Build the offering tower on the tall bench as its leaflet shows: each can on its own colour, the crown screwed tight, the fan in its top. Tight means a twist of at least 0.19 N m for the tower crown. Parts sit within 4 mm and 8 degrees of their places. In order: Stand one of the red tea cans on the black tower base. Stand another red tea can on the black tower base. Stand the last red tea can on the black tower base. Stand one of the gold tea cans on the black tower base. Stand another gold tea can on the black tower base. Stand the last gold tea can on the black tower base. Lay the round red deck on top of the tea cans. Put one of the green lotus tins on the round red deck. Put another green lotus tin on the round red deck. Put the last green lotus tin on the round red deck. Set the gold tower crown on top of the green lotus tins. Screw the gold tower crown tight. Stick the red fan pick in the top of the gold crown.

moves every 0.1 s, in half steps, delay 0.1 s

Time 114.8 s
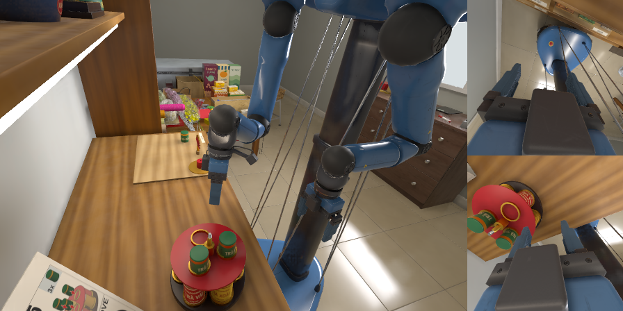C532 R494616382494599488503513599062e529591454 L568631369500600500455500589094e640573405

R464502603497506505500
R464504603498506506500
R464504603500506507500
R464502603502506508500
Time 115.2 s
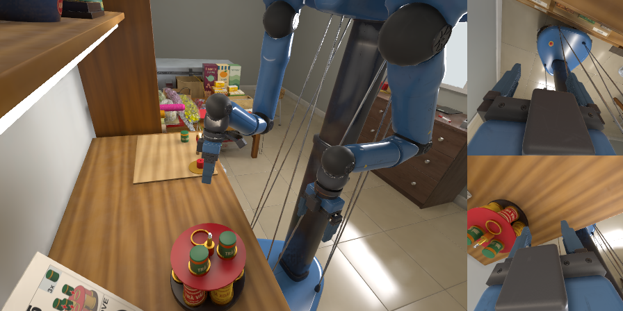C532 R486617404490598485506516598062e536594470 L568631369500600500455500589094e640573405

R464504603505508508500
R464504603505508508500
R462504602505506508500
R463506605507506507500
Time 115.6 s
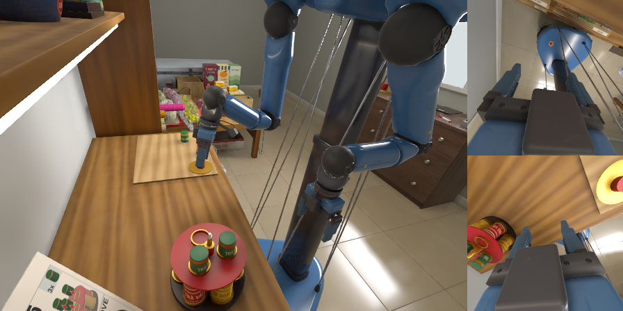C532 R478617427484598486511516598062e545594479 L569631369500600500455500589094e640573405

R463506605508508505500
R463506605509508504500
R463508605511508502500
R464508606511508502500
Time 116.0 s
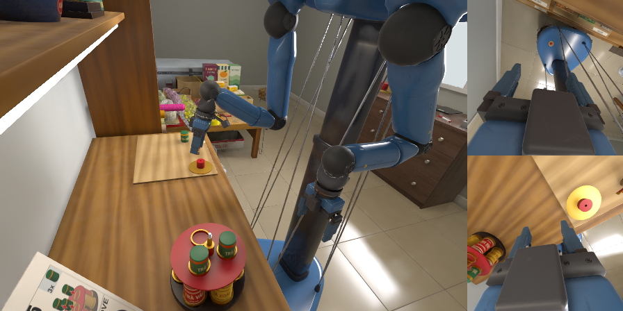C532 R471618449480598491515512598062e551593479 L569631369500600500455500589094e640573405

R464508606510506499500
R464510606511506498500
R464510606509508497500
R467512605508508495500
